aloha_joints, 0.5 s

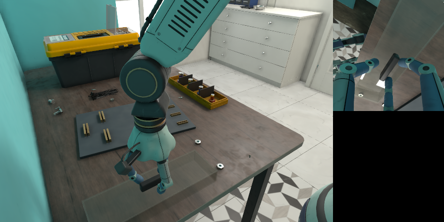R joints -11 14 121 -4 34 50, 373 77 64, 0 0 -100, 81 -58 0, 46, tips 0 -31 146, 27 16 147, -27 16 147. Torso joints 161. Base. Camera 210 374 453, 34 -78 -53, -92 -39 -1
[-0.194, 0.245, 2.110, -0.066, 0.595, 0.868, 0.33, 0.000, -0.031, 0.146, 0.027, 0.016, 0.147, -0.027, 0.016, 0.147, 0.161, 0.000, 0.000, 0.000]

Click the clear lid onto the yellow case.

[-0.193, 0.258, 2.114, -0.068, 0.579, 0.869, 0.25, 0.000, -0.022, 0.149, 0.018, 0.011, 0.147, -0.019, 0.011, 0.147, 0.161, 0.000, 0.000, 0.000]
